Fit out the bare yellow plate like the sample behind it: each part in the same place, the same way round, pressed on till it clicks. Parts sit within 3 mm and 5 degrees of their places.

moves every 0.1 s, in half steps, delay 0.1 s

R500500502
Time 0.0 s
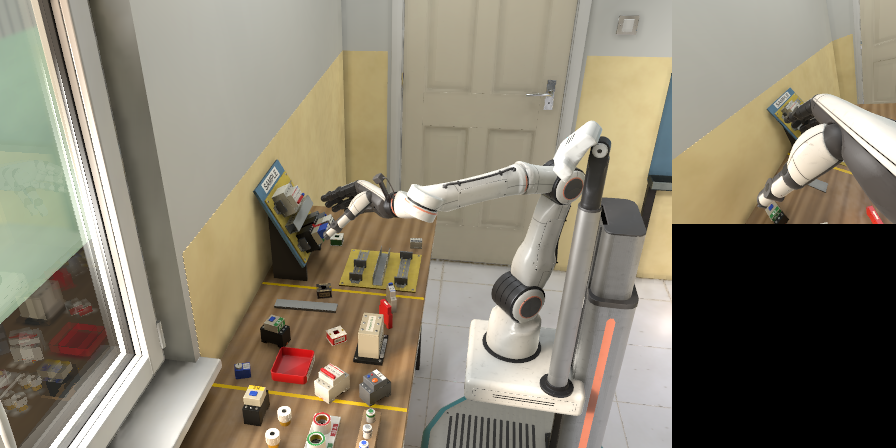C529 R490699625415553503497489599136t521485675i530648677m506649678r482650673l460647646e644679628

Ri499500500m500498500
Ri497500500m500473498r500485502l500497502
Ri494500500m501437479r501441491l502469509
Ri493500499m502423446r502416458l509424494
Rm503445439r503430425l510414454
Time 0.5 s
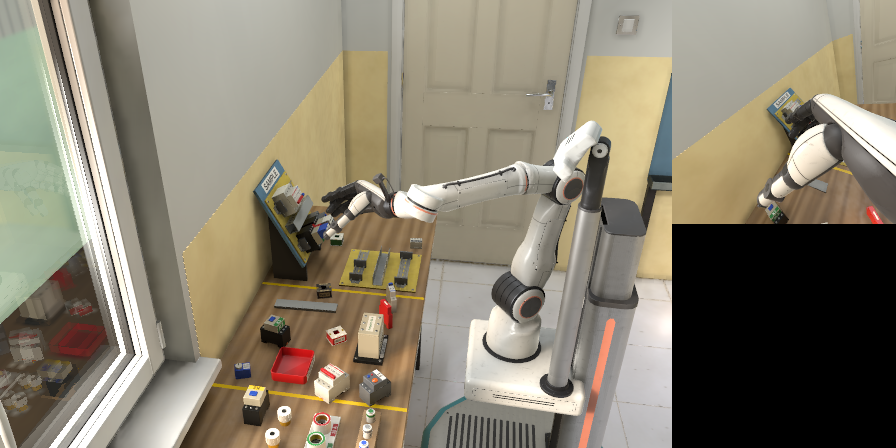C529 R490699625415553503497489599118t521485675i525648677m506600666r483607670l462626654e644679628

Rm502478457r502469435l506446436
Rr501494470l501486452
Rm500499491r501500496l500501478
Ri500501500m500500494r501500496l501502491
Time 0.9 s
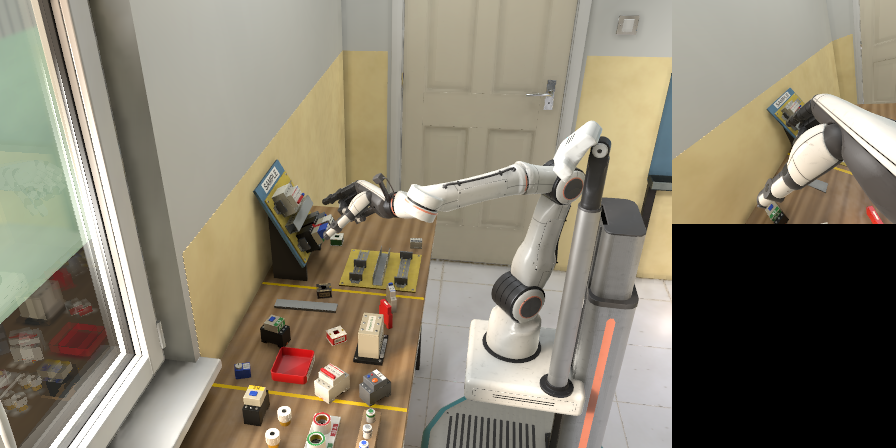C529 R490699625415553503497489599097t521484675i522643678m509562611r485556599l469555591e644679628

R500496502500500498500t500506501i500496500l501501495
R500490502499500496500t500511501i500490500
R494484508496504484500t500513501i500488500
R486478518495506470500t500513500i500489499
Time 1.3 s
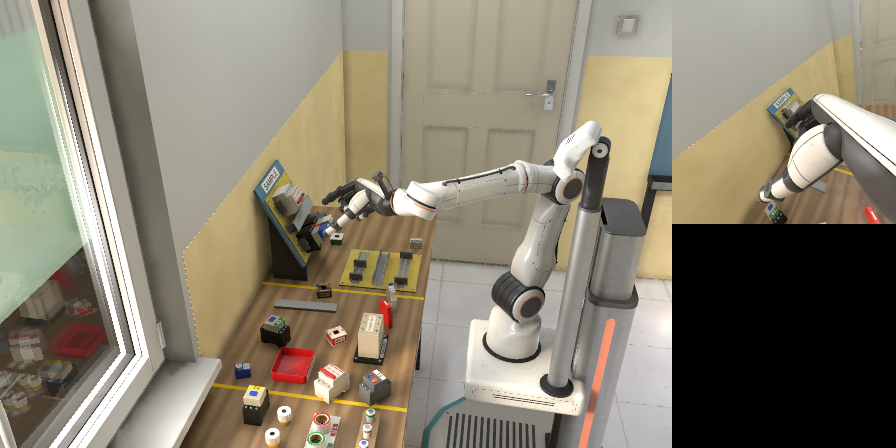C529 R490698626417556503497490599084t522493676i522635678m509562606r486557594l470556585e643679628

R475476526495508458500t500512500i500488500
R467482536496510454500t500512500i500488500
R460490542496510454500t500513500i500487499
R461496546494510456500t500512500i500488493
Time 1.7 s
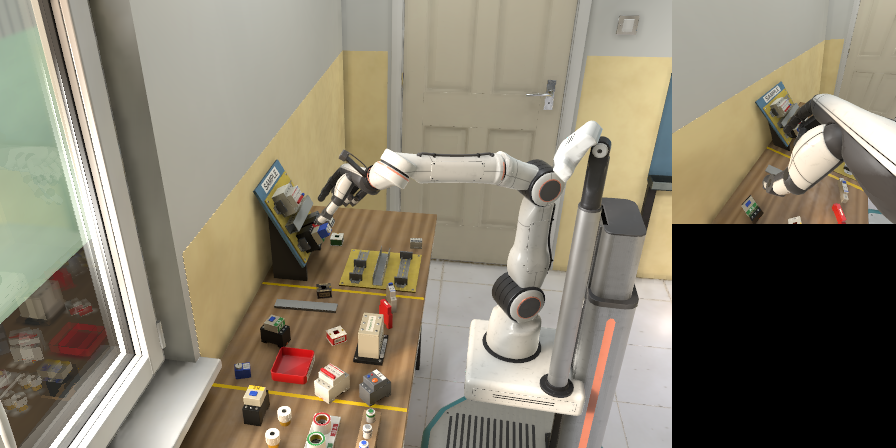C529 R485695632439579506502494600061t522508677i522620678m509562606r486557594l470556584e627676621

R461502546495510460500t500510499i500488486
R461508546496508466500t500509494i500492487
R463514545497508468500t500510486i500496491
R465522545497508470500t501509484i501497493
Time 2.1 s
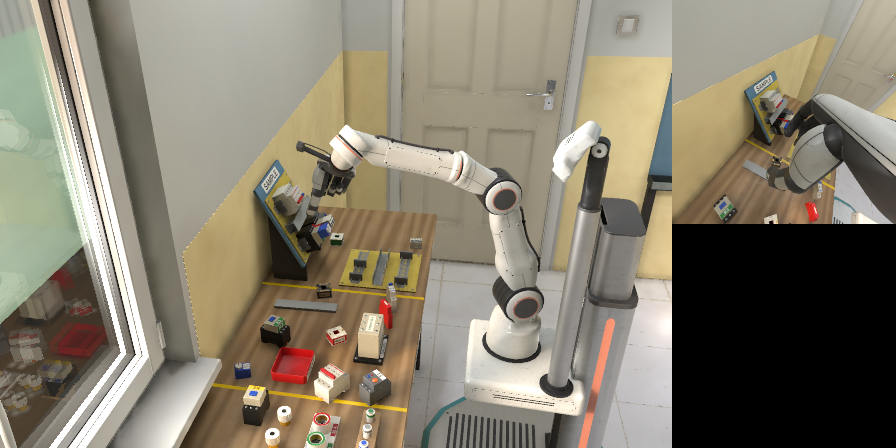C529 R478697642465594505507497600039t522523673i522605664m509562606r486557594l470556584e600679617

R466534540496506472500t500503491
R468542540496506474500t500504496i501497498m500500499
R468564542496506474500t500511498i501490497m500500496r500501497l500500497
R468586540496506474500t500503498i500498499m500499500r500500499l501500500
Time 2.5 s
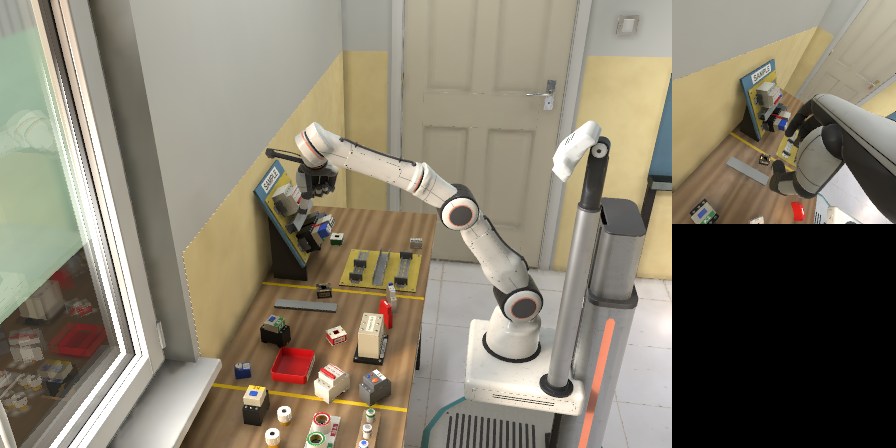C529 R471706650487599502512499599030t522530660i523601658m509562605r486557594l470556584e575690618

R474598532497504478500t501506499i501494497m500500498r500501497l501500498
R483604524498504484500t501495497i499506501m500500502r500500501l500500502
R490604519500504490500
R491606514498502492500t500495498
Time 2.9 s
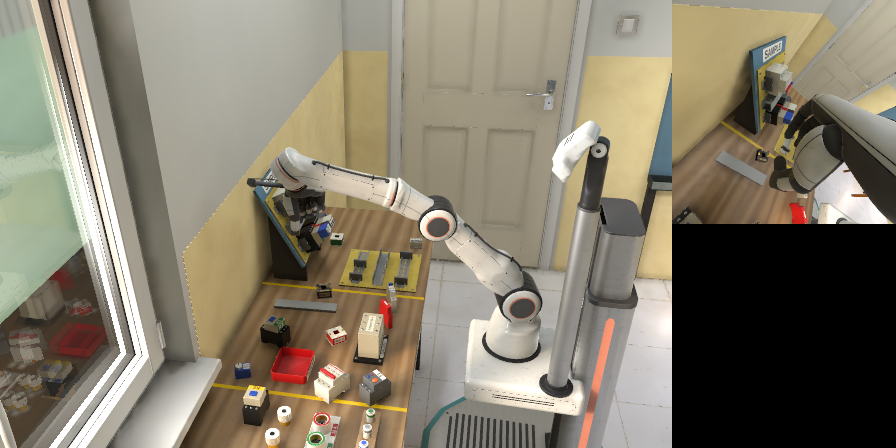C529 R466729657502600500516500599024t523534657i524598657m509562604r486557593l470556584e562700621

R492606510499500494500
R495608507499502496500
R497610505500502498500
R499608504
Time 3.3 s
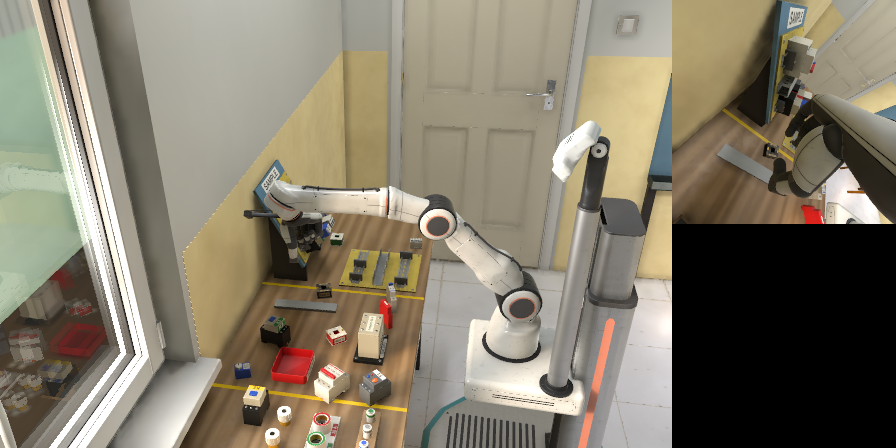C529 R465753659508600498517500599029t523531656i523602658m509562605r486557593l470556585e562700622

R501608504500500500500
R500606502
R500598500
R502586500
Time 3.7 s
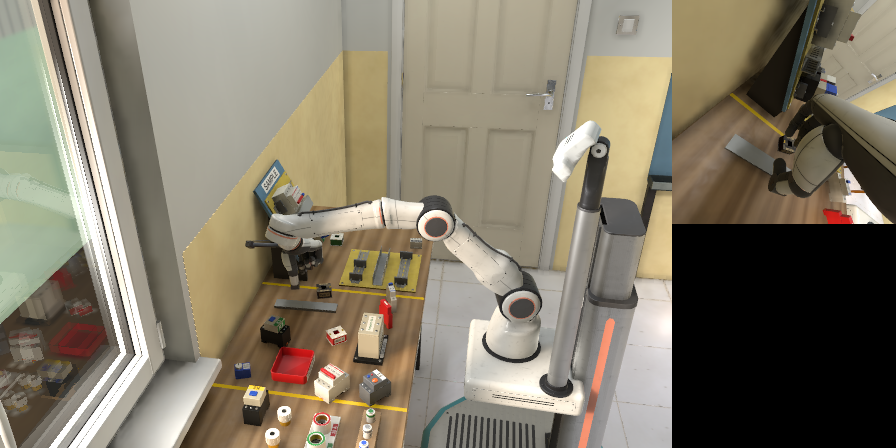C529 R465777660509600498517500599029t523531656i523602658m509562605r486557593l470556585e561701623

R502562500
R502538500
R502518500
hold
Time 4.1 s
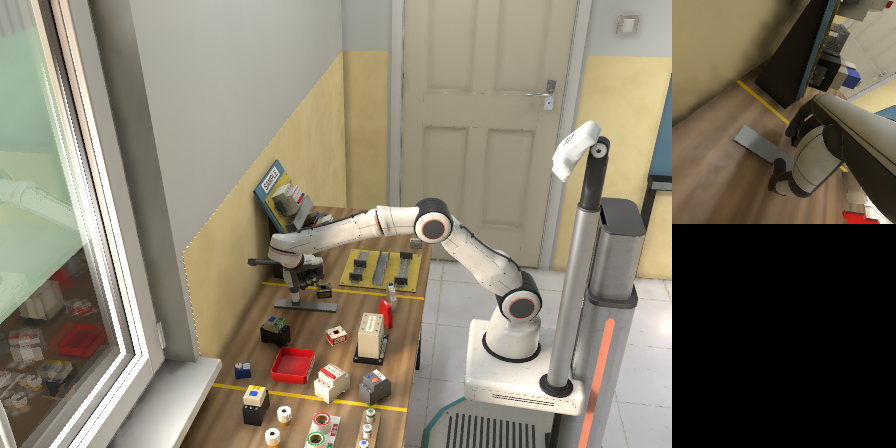C529 R465790659509600498517500599029t523531656i523602658m509562605r486557593l470556585e559703623

hold
R502498502
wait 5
R504496501
hold
hold
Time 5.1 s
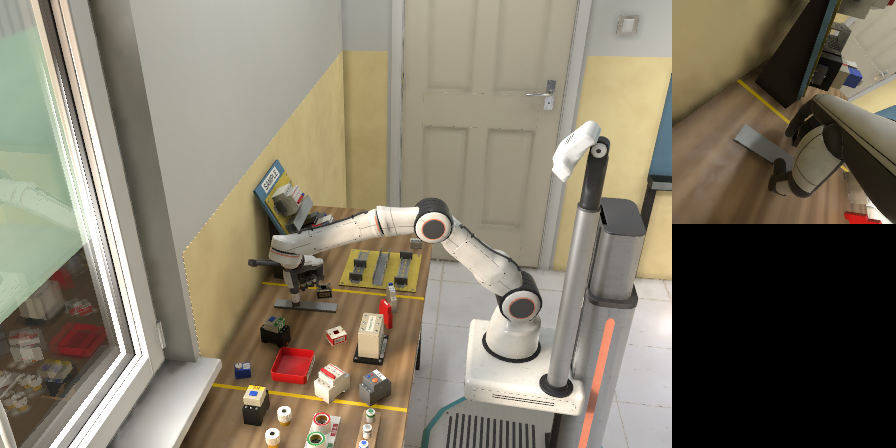C529 R465790660509600498517500599029t523531656i523602658m509562605r486557593l470556585e560702623

hold
R498506498
R495514497
R500524498
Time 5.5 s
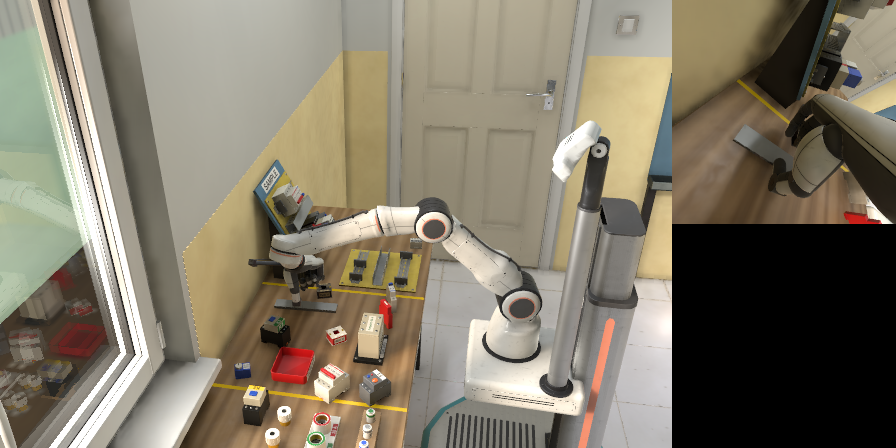C529 R465791659508600498517500599029t523531656i523602658m509562605r486557593l470556585e559703623

R502526500
R504524499
R504520499
R502516502
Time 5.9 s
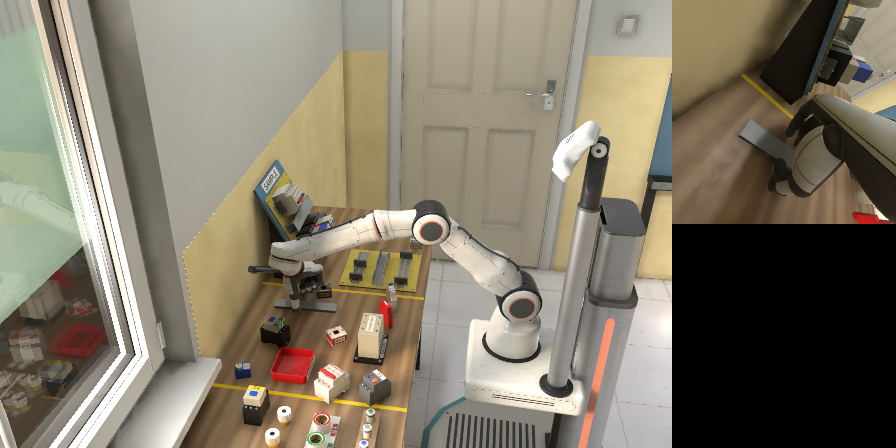C529 R464796659509600498517500599029t523531656i523602658m509562605r486557593l470556585e558704622

R502510502
hold
hold
hold
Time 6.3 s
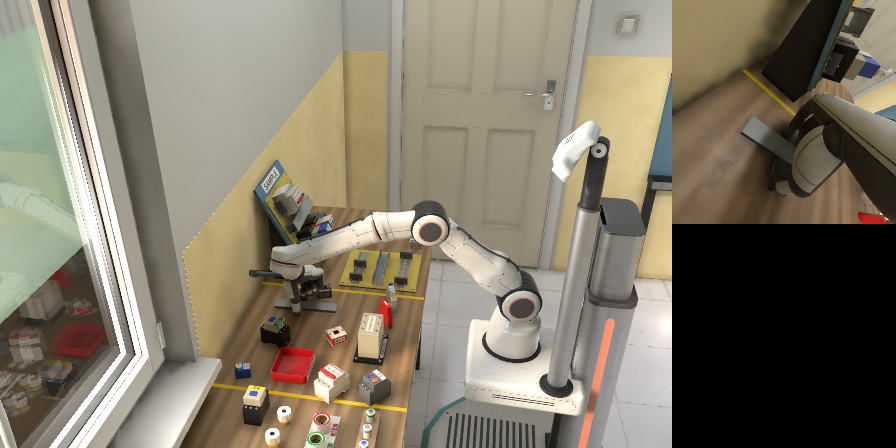C529 R465799659509600498517500599029t523531656i523602658m509562605r486557593l470556585e558705622

hold
R500502502
R502506502
R502504500
hold
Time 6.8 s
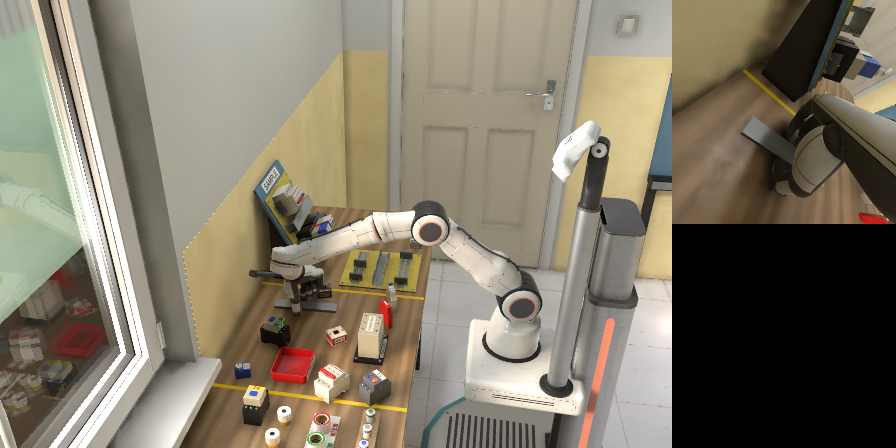C529 R464799659508600499517500599029t523531656i523601657m509562605r486557593l470556585e558705623

Ri500501501
hold
Rt501505499i501498500
R505502503t501505498i501495499
R507500505
Ri500495500
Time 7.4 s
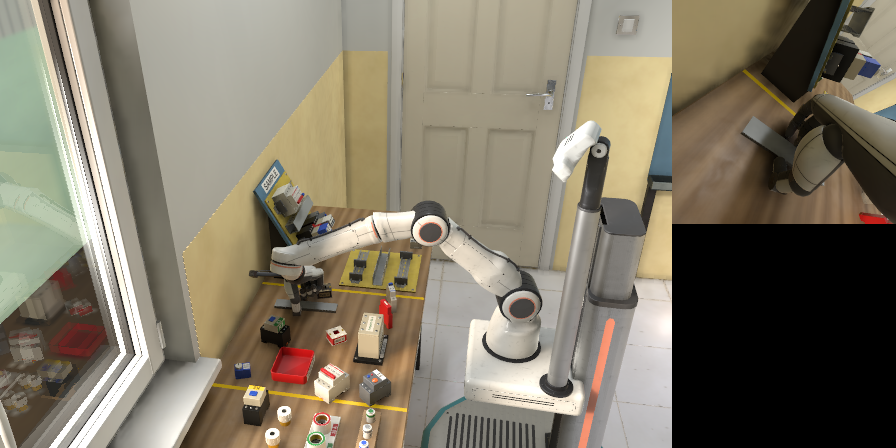C529 R465800659508600499517500598025t524534655i524600657m509562605r486557593l470556585e558705622

Rt500505500i500495500
Ri500495500
Ri500495500
R502498500t500501499i500497499
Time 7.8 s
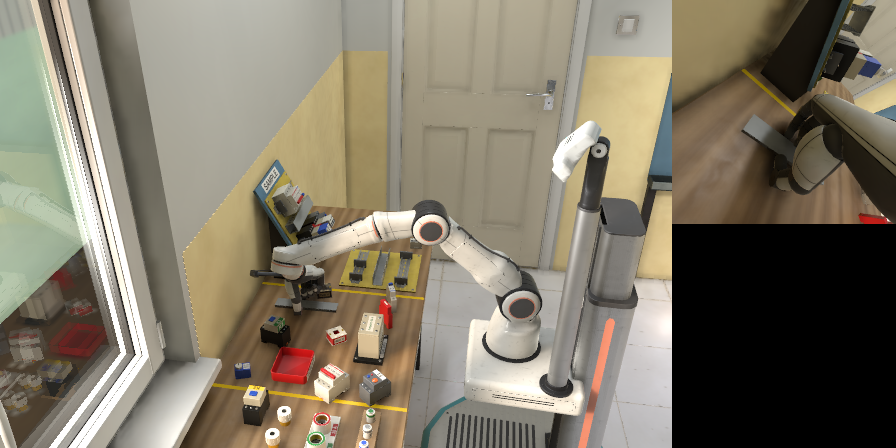C529 R465800660508600498517500599019t524538655i524594656m509562605r486557593l470556585e558704623

Rt501507497i502491496m500500496r499500497l501500497
R502498500t502514494i503485493r499500496l501501496
Rt502516494i503484493m500500495r500500496
Rt502518494i503483494m500500495r500500496l501501496
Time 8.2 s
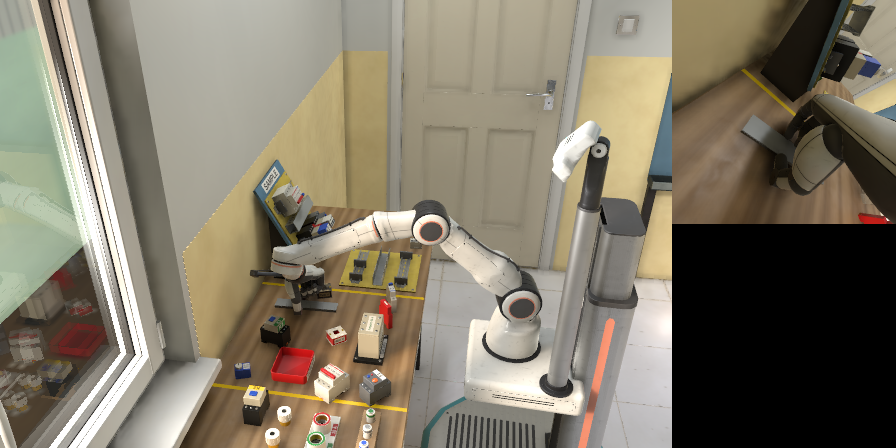C529 R465799659508600498517500599017t524539654i525592656m509562601r486557590l470556581e558704623

R502498502r500501496
Ri502483493m500500496r500501496l501501497
Rm500500496r500501496l500501497
R502498502
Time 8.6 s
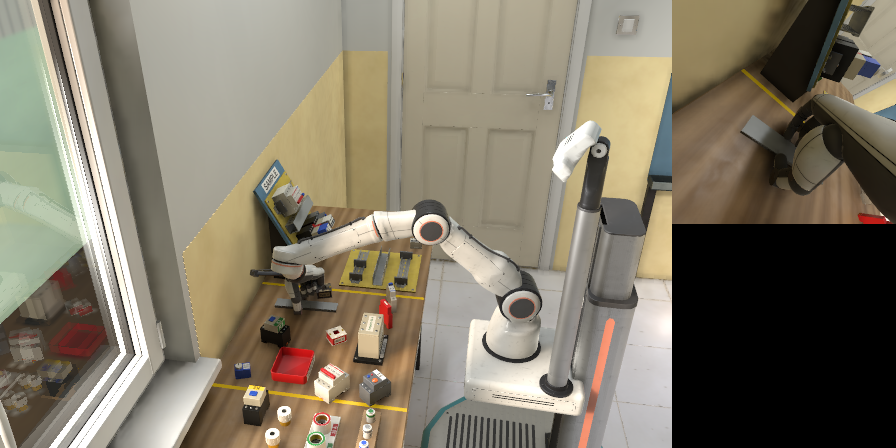C529 R465799659508600498517500599017t524539655i524592656m509562596r486558586l470558578e558704623

R502492502t502518492m500500496r500501496l500501497
R504480501500498500500m500501496l500501497
R516454500500488500500
R533436501498474502500m500502498r499502498l500501498
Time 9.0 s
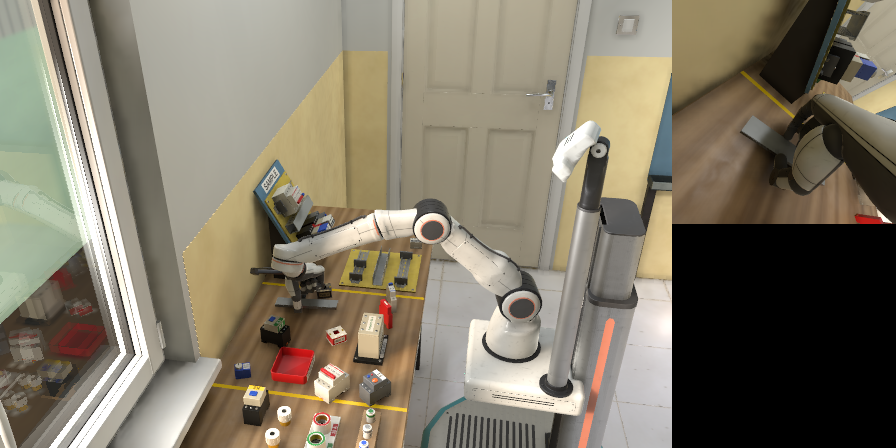C529 R466796660509600498515500599017t524539655i524592656m509563591r486559581l469559574e559703623

R553438507498464502500
R570454511498458502500
R579466515498456502500
R589472521498452502500
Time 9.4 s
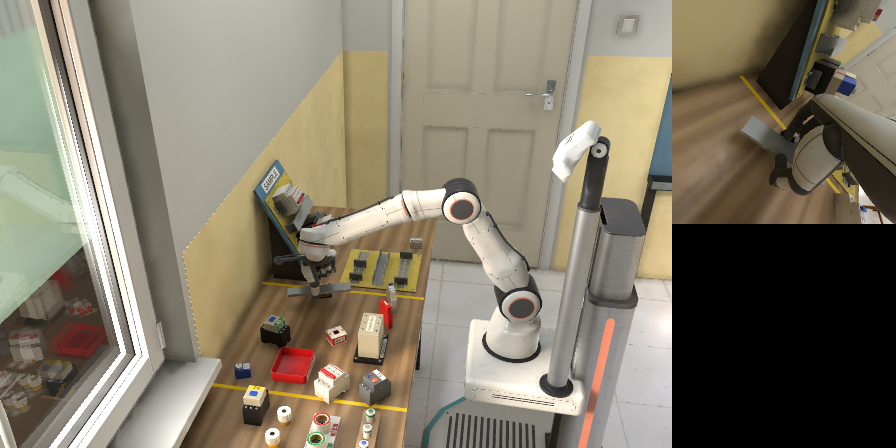C529 R478785661507600499486501599018t524539655i524592656m509564589r486560580l469560572e577688623

R595478530498452502500
R600484535498452502500
R602488543498450500500
R594490546500454500500
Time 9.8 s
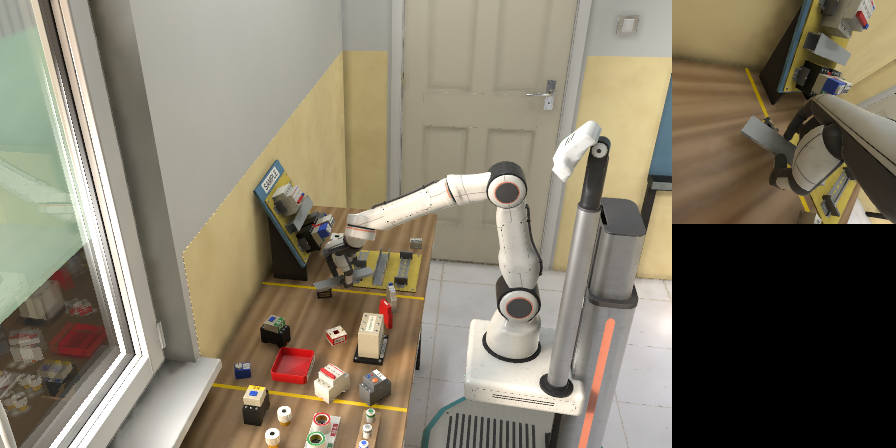C529 R499781668505600501450502587018t524539655i524592656m509564589r486560580l469560572e606677623

R585492549500458502500
R572496547500462500500
R561496544500468500500
R550498540500472500500
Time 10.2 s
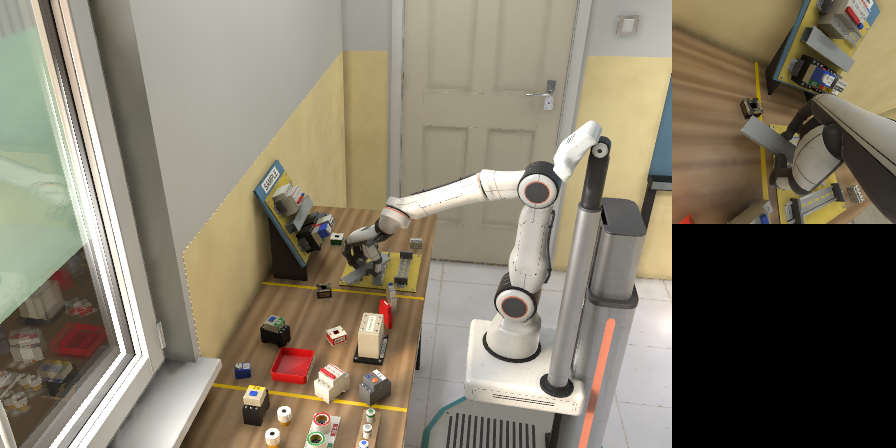C529 R516780678504600502426502567018t524539655i524592656m509564589r486560580l469560572e627676619

R544498539500474498500
R537500539502478498500
R533500538502478500500
R532502540500476498500
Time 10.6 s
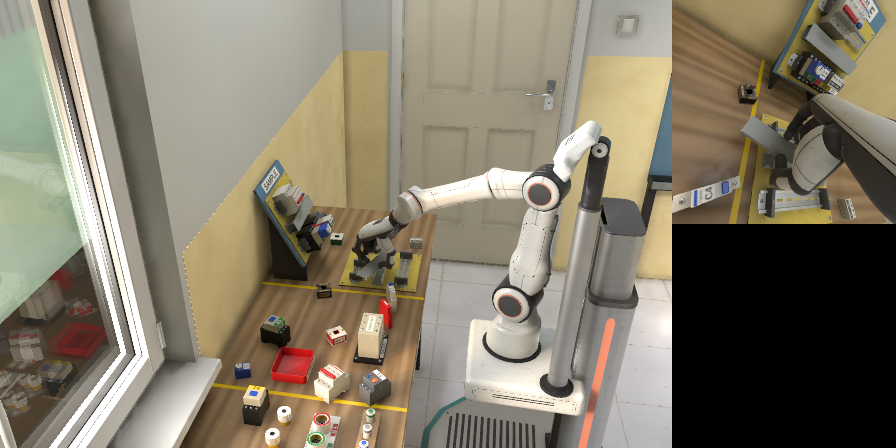C529 R525780687504600503415502552018t524539655i524592656m509564589r486560580l469560572e630676615

R529502545500476498500
R526504552500474500500
R523508556502472500500
R513514557502474498500
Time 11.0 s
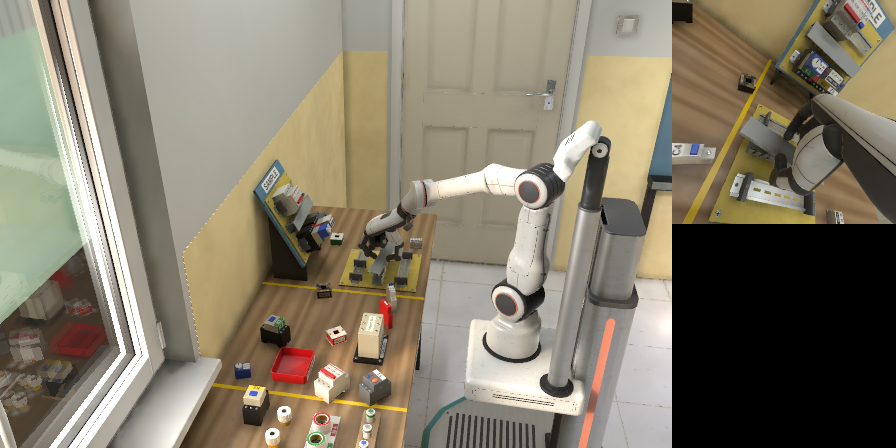C529 R531781697503600503406502534018t525539655i524592657m509564589r486560580l469560572e626676617

R505520548500478498500
R501520531500486500500
R501516512
hold
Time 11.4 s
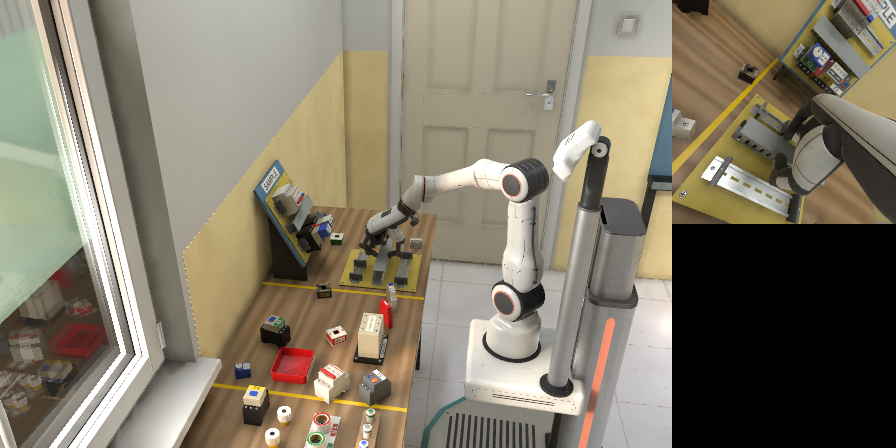C529 R532785706503600503402503521017t525539655i524592657m509564589r486560580l469560572e619676626

R502502498502500500500
hold
hold
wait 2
R500500498
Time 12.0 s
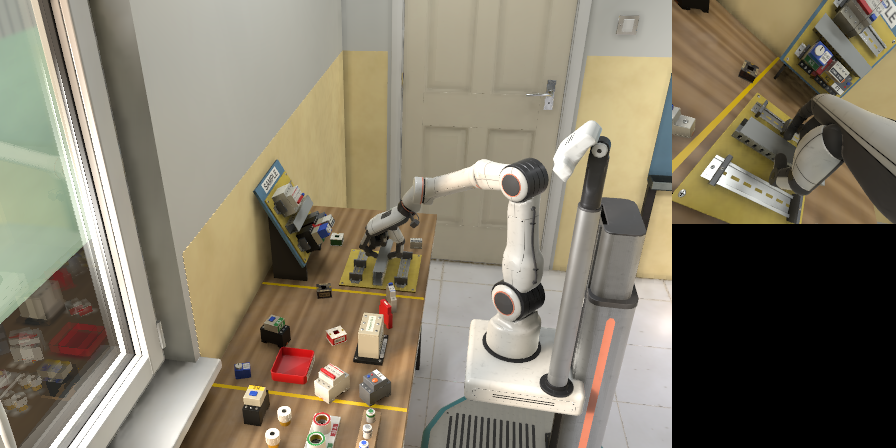C529 R532786706504600504402503521017t525539655i524592657m509564589r486560580l469560572e618676626

hold
R500500498
hold
hold
R501500494496496511500
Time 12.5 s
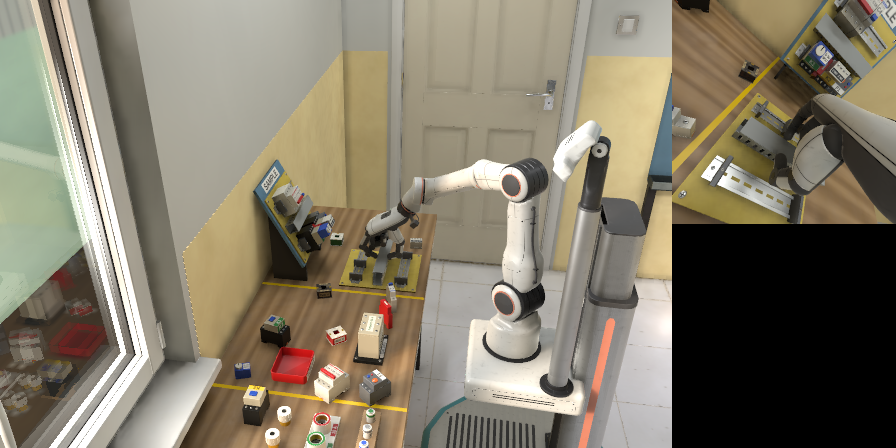C529 R532786706504600504402503521017t525539655i524592657m509564589r486560580l469560572e618676626

R500502492495494522500
R501506494496496519500
R501510496498498511500
R502512498499500504500
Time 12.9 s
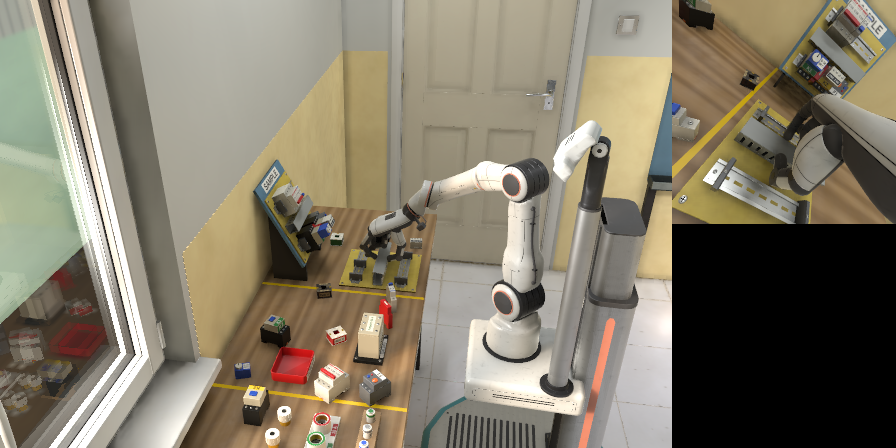C529 R531787704492600501402492518017t525539655i524592657m509564589r486560580l469560572e619676626

R500510500
R496506501
R492504500500500498500
R492504500497500488500
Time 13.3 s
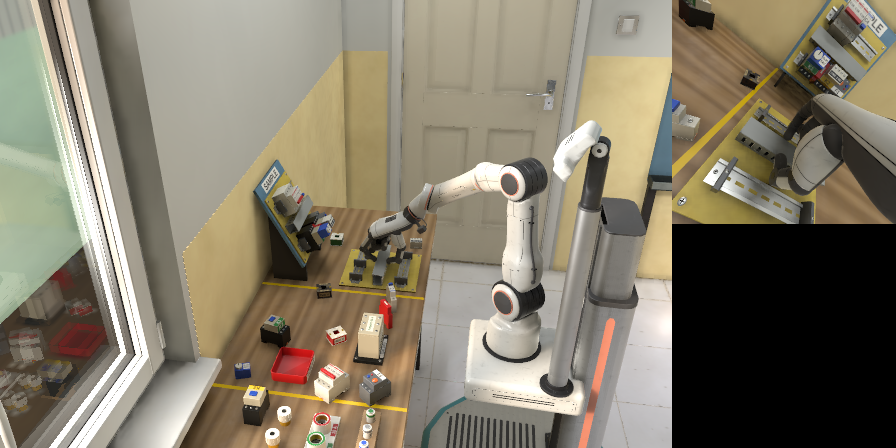C529 R530789704491600501402491518018t525539655i524591657m509564589r486560580l469560572e618676627

R494506499496500480500
R496504501496500484500
R500502500498500490500
hold
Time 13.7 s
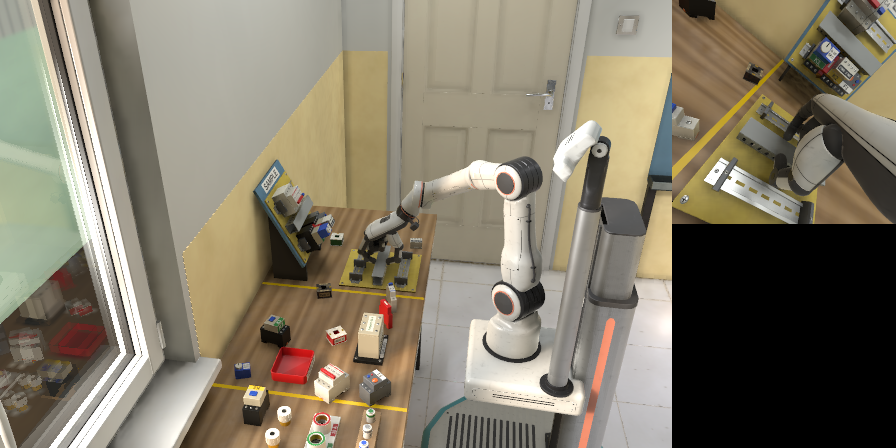C529 R530790704502600498402502518018t525539655i524591657m509564589r486560580l469560572e616677630

hold
R502506500
R502514500
R502522500
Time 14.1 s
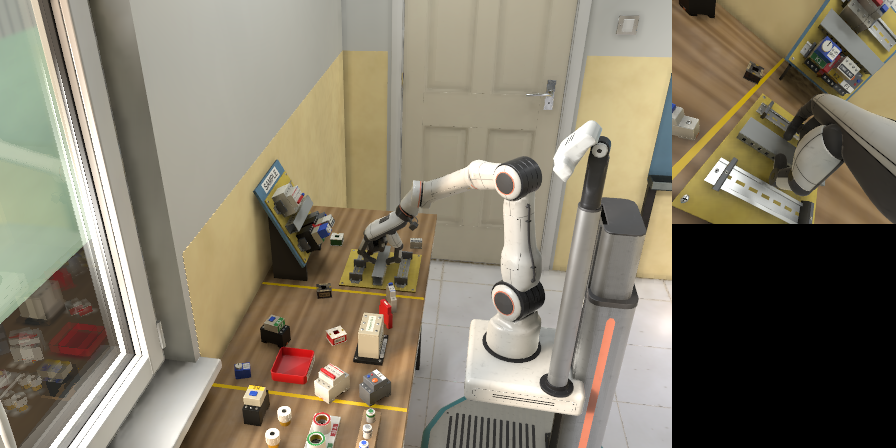C529 R530790704502600498402503518018t525539655i524591656m509564589r486560580l469560572e616677630

R502530500
R502530498
R503526497
R503514497
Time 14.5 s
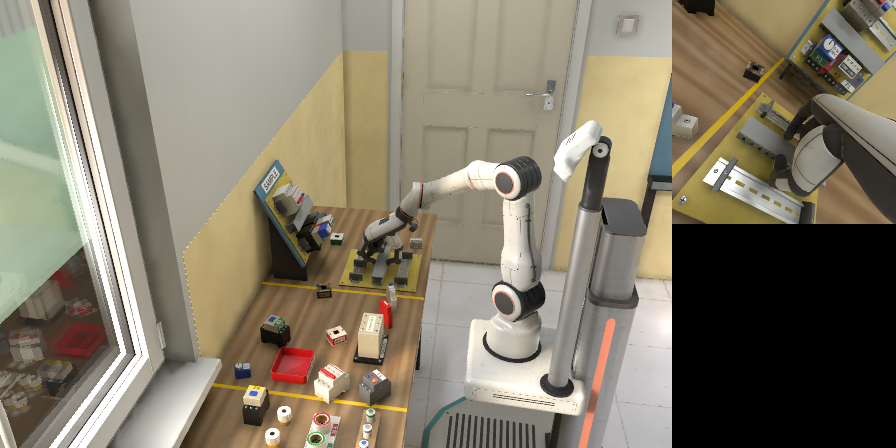C529 R530791704502600499402502518019t525537654i525590654m509564589r486560580l469560572e615677631

R503502497
R503494497
R502488498
R502488498
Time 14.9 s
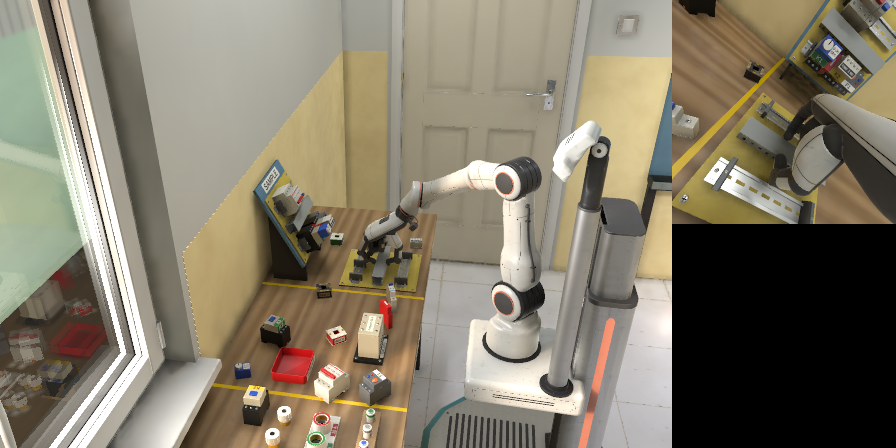C529 R530791704503600498402503518018t525539655i525591656m509564589r486560580l469560572e615677631

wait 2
R500494500t501513495i503487494r500501499
Rt500505498i501495498
R500496500t500499500i500501500r500499500
Ri499502500r500499500
Rt499498500i499503500
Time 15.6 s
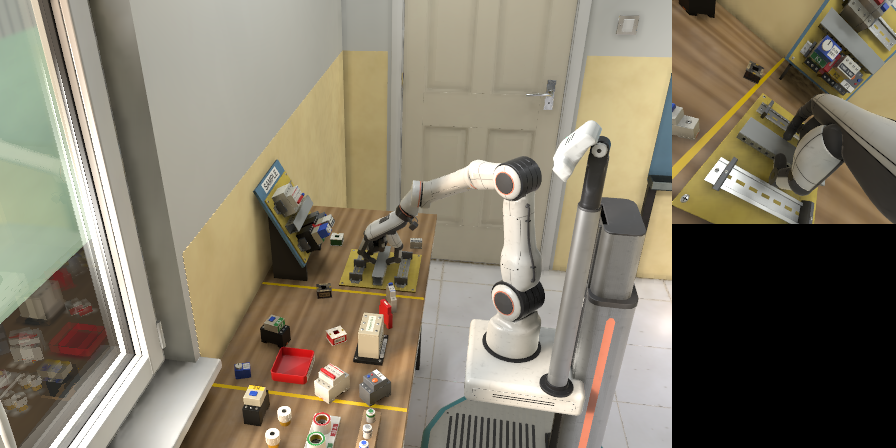C529 R530790704503600498402503518018t525539656i525591657m509564589r486561580l469560572e615677631

R502498498t500497500i500503500
R502490498t499494500i499506500m500499504r500499502l500499502
R502476500t499493501i499508501m500498509r500499505l501496504
R502456500t499495501m500497511r500499505l500498505
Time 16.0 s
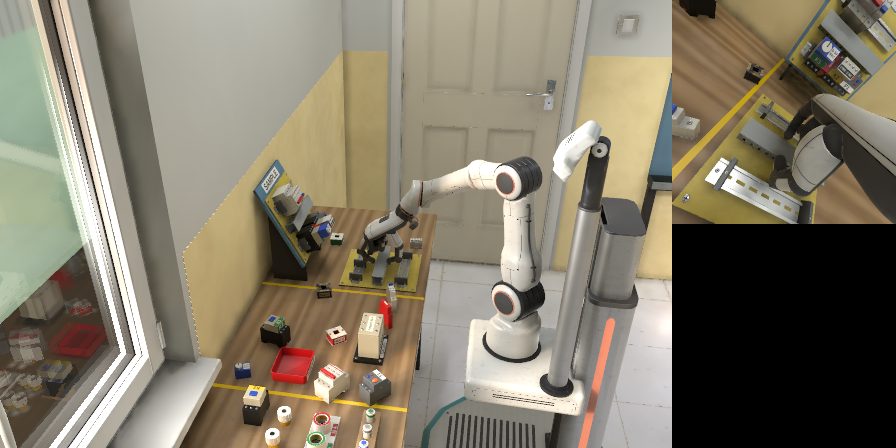C529 R530789704503600498402503518023t524535655i524596657m509564590r486559580l469560573e616677630

R502448500t499498501m500499510r500499509l501498508
R500462500m500500506r500499507
Rm500501504r500499506l501499505
Rr500500503
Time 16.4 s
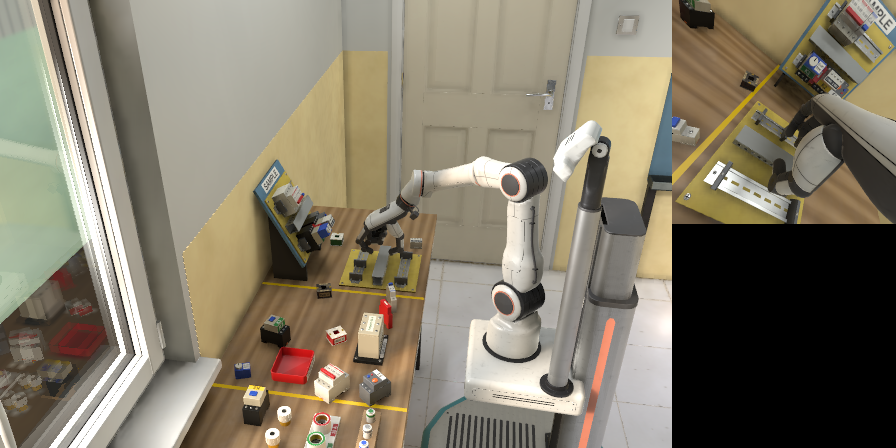C529 R530780704503600499402503518030t523530657i523602658m509562603r486558590l469556581e618676627

R500500500r500500503l501500502
hold
Rt501497504i499505507
Rt500485515i497520517
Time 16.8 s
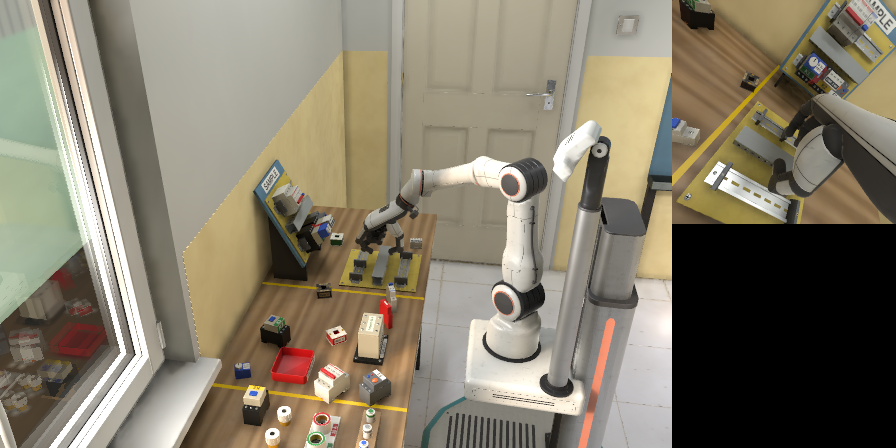C529 R530780704503600498402503518030t523531657i523602658m509562605r486557594l470556584e618676627

Rt500468519i498536518
Rt498460513i500534511
Rt500472504i501519503
Rt499487499i501510498
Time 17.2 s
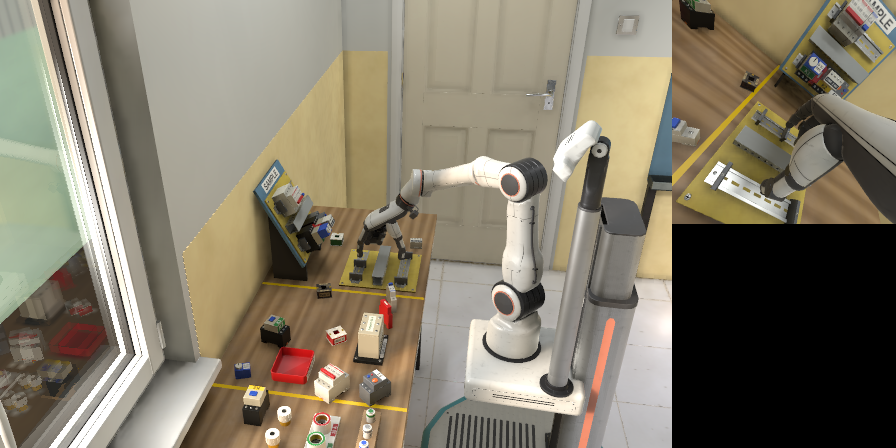C529 R530780704503600498402503518088t522493677i521642678m509562605r486557594l470556584e618676627

Rt499495499
hold
hold
R502488498t500510501i500497500
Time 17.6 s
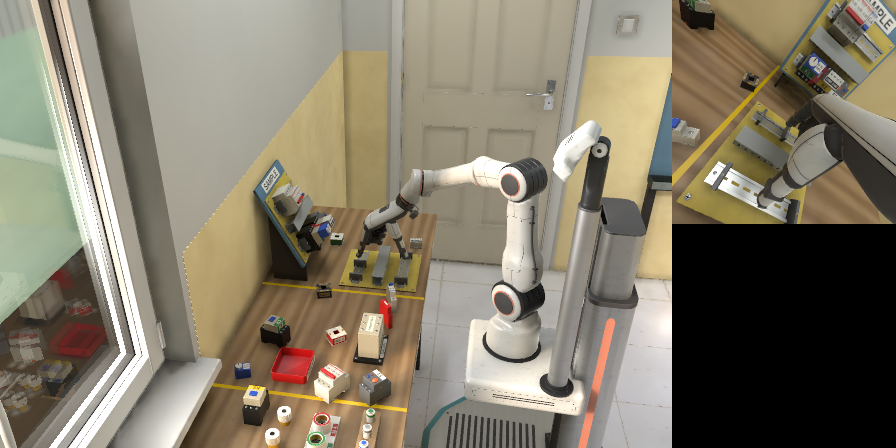C529 R530780704503600498402503518097t521484675i521643678m509562605r486557594l470556584e618676627

R501476494500504498500t500514502i500492500
R498460482502516498500t500514501i500493499
R498452466501528496500i500494498
R499456451503532495500i500493499
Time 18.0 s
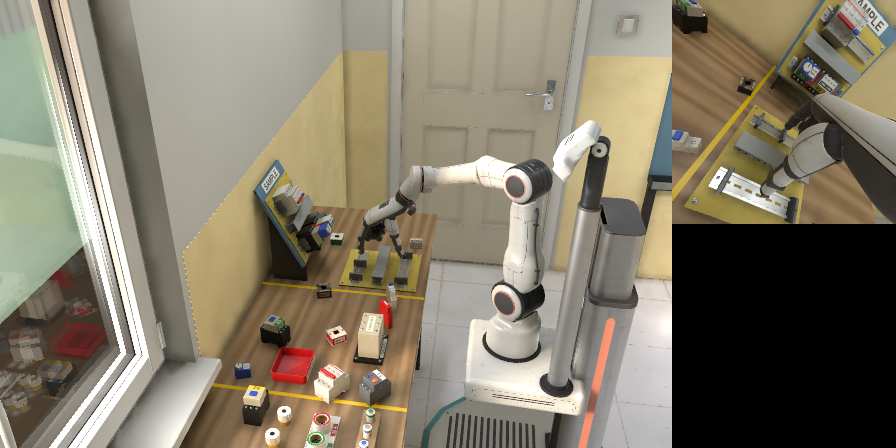C529 R530774702504600498404505526077t521500679i522633678m509562605r486557594l470556584e620676624

R497470441503532495500t500503498i500488500
R496482435503530495500t500509499i500487500
R495486431503530495500t500512500i500487500
R496488427503528495500t500513500i500495500
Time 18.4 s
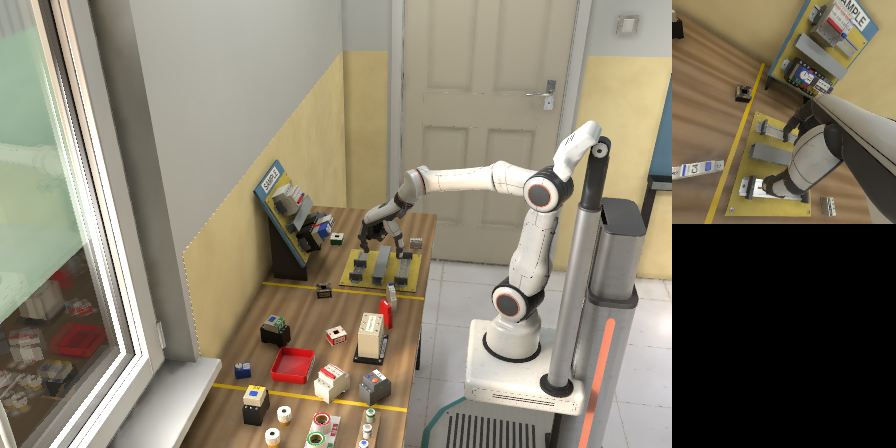C529 R530768689507600499413507549063t521507676i522619678m509562605r486557594l470556584e631677613

R496492425503526495500t500512500i500495500
R494494419503528495500t500503500i500496500r500500499
R495496413503530495500t501510500i501485499m500500497r500500497l500500498
R495498407505530497500t500503500i500499500m500500501r499500500l500500501
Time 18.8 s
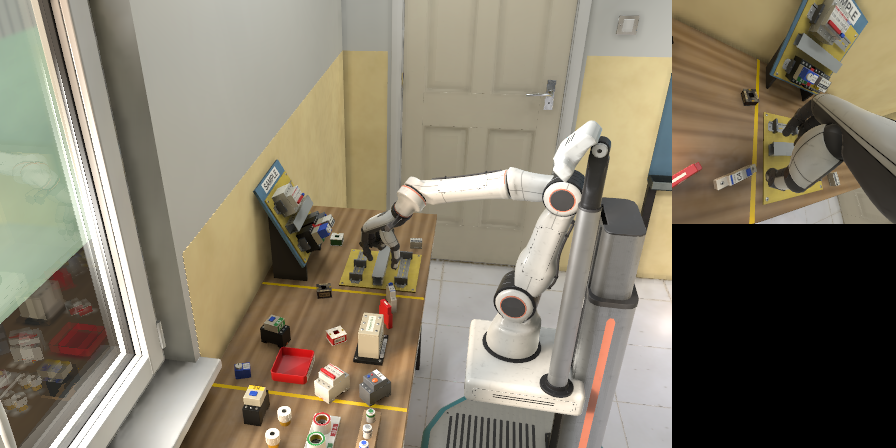C529 R529767671510599501426507567048t521518676i522612678m509562605r486557593l470556584e641678611

R495500403505530497500t500509500i500494500m500499500r499500500l500499500
R494504399505530497500t499499500i499507500m500500502r500500502l500500501
R493506397505530495500
R495512403505528495500i500505500
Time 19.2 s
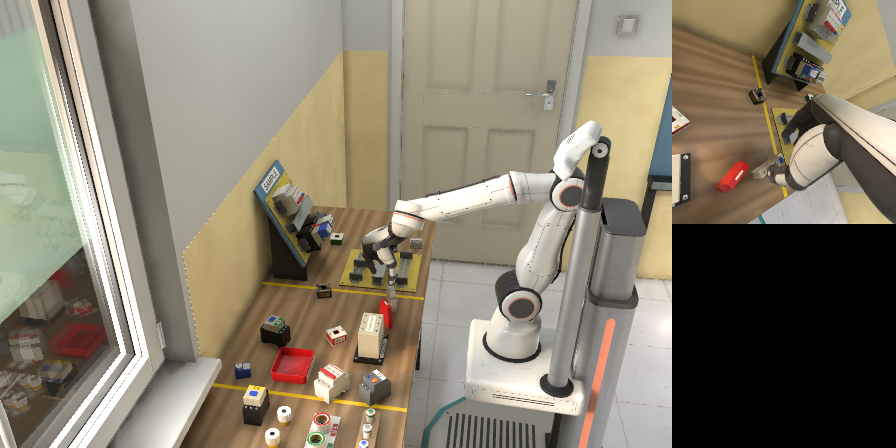C529 R528766650511599505443502582040t521524677i521609678m509562605r486557594l469556584e645679619

R497520415503524497500
R499524439502516498500
R500524471499508496500
R500518492
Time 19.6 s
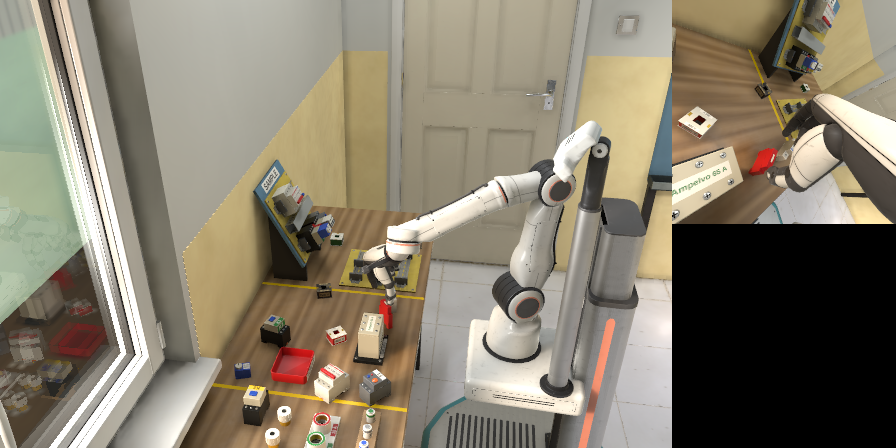C529 R527770634513599508457498590044t521521676i522612678m509562605r486557594l469556584e635677623

R502510500
R502504502
hold
R500500502
